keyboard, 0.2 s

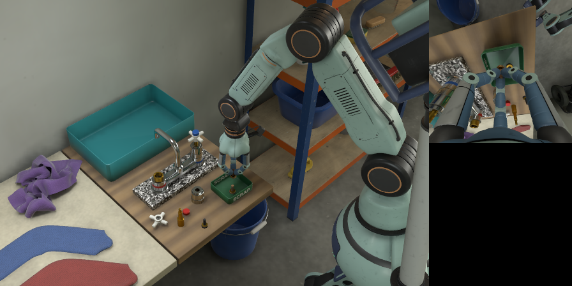R 55 1155 1134, 0 100 0, 0 0 -100, 3, tips 0 -9 146, 9 5 147, -8 5 147. Base. Camera 1226, 0 68 74, 100 0 0

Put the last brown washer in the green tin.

> d2 f12 s1 x3
